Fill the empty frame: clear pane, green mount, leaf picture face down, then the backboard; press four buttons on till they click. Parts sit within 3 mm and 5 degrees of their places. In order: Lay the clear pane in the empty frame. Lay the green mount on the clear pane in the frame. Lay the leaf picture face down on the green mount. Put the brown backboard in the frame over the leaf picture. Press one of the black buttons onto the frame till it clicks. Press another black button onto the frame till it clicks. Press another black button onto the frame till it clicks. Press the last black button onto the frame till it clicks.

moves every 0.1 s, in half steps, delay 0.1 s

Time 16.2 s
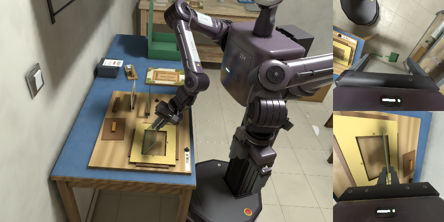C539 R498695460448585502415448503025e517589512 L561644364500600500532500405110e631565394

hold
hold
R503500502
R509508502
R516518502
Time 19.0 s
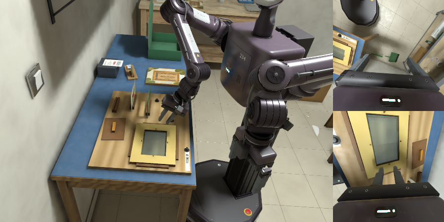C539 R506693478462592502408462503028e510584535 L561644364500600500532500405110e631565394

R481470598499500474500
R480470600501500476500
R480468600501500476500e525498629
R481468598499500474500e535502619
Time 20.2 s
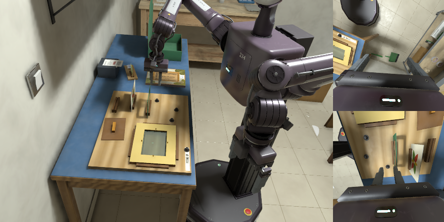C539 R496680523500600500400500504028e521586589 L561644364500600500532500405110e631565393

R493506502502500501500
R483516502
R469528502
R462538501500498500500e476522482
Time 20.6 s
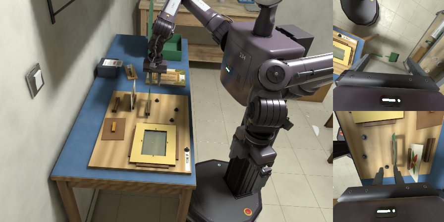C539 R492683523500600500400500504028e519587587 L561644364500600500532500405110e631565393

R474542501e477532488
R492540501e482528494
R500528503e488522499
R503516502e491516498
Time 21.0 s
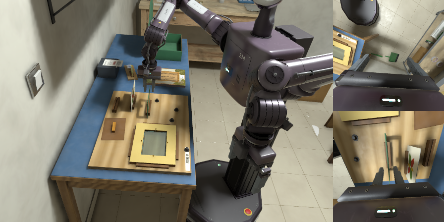C539 R489692523500600501400500503028e515593585 L561644364500600500532500405110e631565394

Re496510499
hold
hold
R502500501500500500472
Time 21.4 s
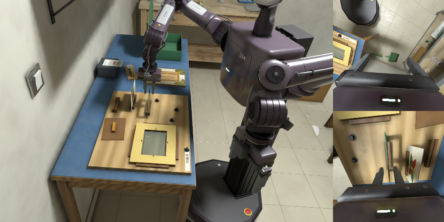C539 R489692523500600501400500503028e515594586 L561644364500600500532500405110e631565394

hold
hold
hold
hold
hold
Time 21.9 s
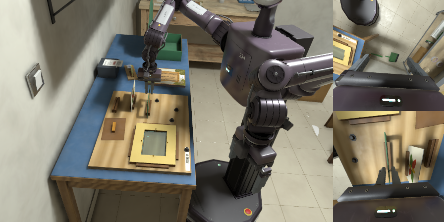C539 R489693523500600501400500503002e515594585 L561644364500600500532500405110e631565394

hold
hold
R500484503
R502464501
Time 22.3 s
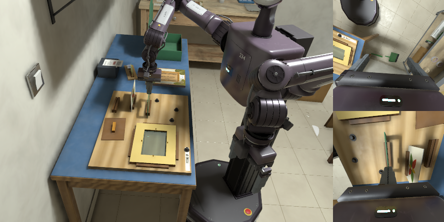C539 R489692523500600501400500503001e515594586 L561644364500600500532500405110e631565394

R504442488499500504500
R507432470501500508500
R511458438502500517500
R515492411502500524500
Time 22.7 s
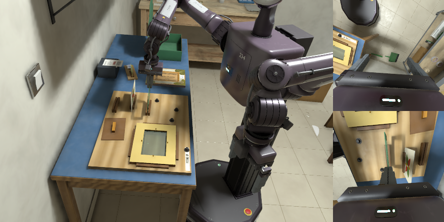C539 R490680513491600501400491503001e516588582 L561644364500600500532500405110e631565394

R516510399501500526500e466478399
R515514396501500526500e470480387
R516512399501500526500e477486378
R517512400501500526500e486494372
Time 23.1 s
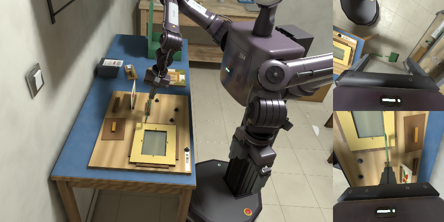C539 R493683493474596503404474503001e509584558 L561644364500600500532500405110e631565393

R517510400500500527500e497500368
R516510402500500527500e512502364
R517510405499500524500e534490365
R515508411500500523500e544494375
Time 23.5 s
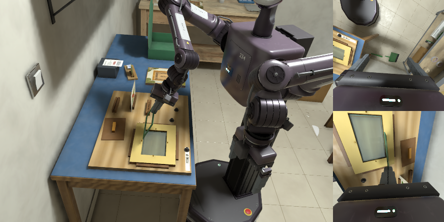C539 R497686470456590503410456503001e513583528 L561644364500600500532500405110e631565394

R512504434501500518500
R509504462499498512500
R504502485498498506500
hold
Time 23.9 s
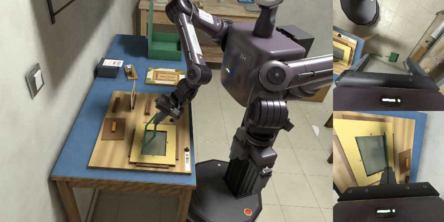C539 R498687460447585503415447502001e518584514 L561644364500600500532500405110e631565394

R500498503
hold
hold
hold
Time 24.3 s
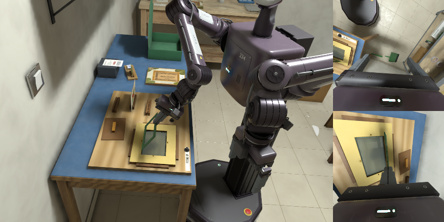C539 R498687460447585503415447502001e518584514 L561644364500600500532500405110e631565394

R500510503
R500520503
R500524503498500499500
R500524503
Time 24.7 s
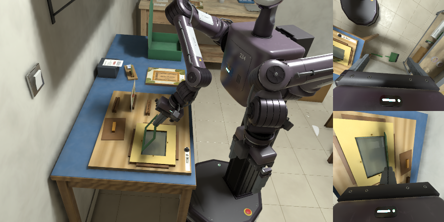C539 R498691460447585503415447503001e517586513 L561644364500600500532500405110e631565394

R499522504
R498516503
R499510502
R496510502
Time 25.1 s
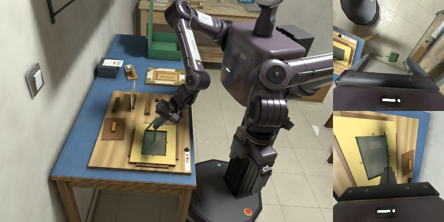C539 R498694460447585502415447503001e517588512 L561644364500600500532500405110e631565394

hold
hold
R500500503500500500527
hold
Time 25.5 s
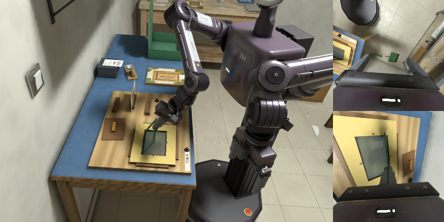C539 R498694460448585503415448503001e517589512 L561644364500600500532500405110e631565394

hold
hold
hold
hold
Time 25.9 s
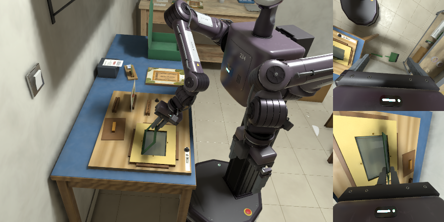C539 R497694460448585503415448503028e517589512 L561644364500600500532500405110e631565394

hold
hold
R503498502
R510506503
R520518503
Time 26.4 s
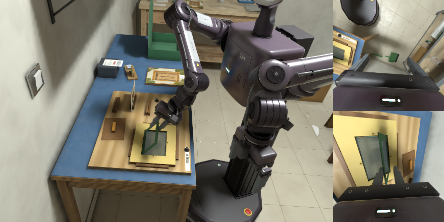C539 R498694460448585503415447503028e517589512 L561644364500600500532500405110e631565394

R529530502
R533536500
R530542500
R524542501
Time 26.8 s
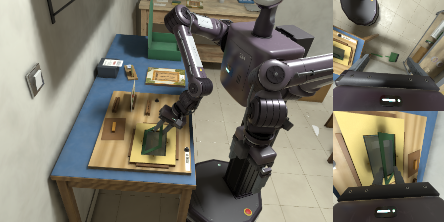C539 R505703459448585503415448503028e518594507 L561644364500600500532500405110e631565394

R520530503
R520516503
R522506501
R522500501
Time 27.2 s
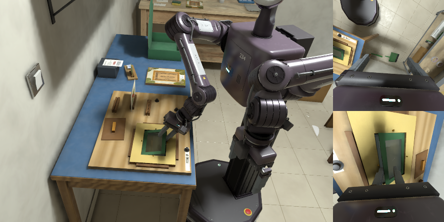C539 R509708459447585503415447503028e519598503 L561644364500600500532500405110e631565394

R513498502
hold
hold
R500484503
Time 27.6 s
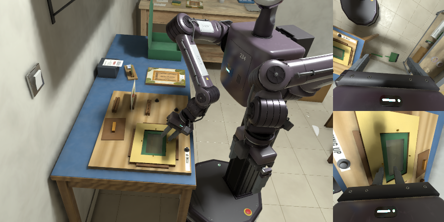C539 R510707459448585503415447503028e519598503 L561644364500600500532500405110e631565394

R501468506
R490452523498500496500
R478442546499500492500
R467446568501498486500e468452596
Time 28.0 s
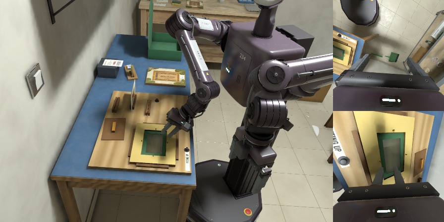C539 R509700462449586502414449503028e516591512 L561644364500600500532500405110e631565394

R459456581500498483500e468456616
R455462586499500482500e475466626
R458464586499500482500
R459462584499498482500
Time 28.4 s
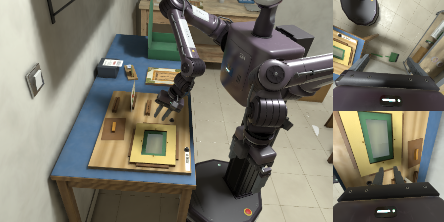C539 R499690480461592502408461502028e510583540 L561644364500600500532500405110e631565394

R457460583500498480500
R456462585500500480500
R457462587500500483500
R458462586500498483500e527496588
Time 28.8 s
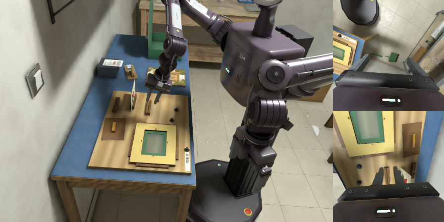C539 R490682498475597501403475501028e513581566 L561644364500600500532500405110e631565394

R456462585500498483500
R456460585500500483500
R458460586500500480500
R460462583499498482500
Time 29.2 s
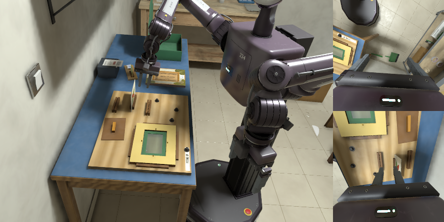C539 R480673516488599500401488500028e519582581 L561644364500600500532500405110e631565393

R463466575499498484500
R473474555501500488500e509490502
R483484535502500494500e503490492
R492490517
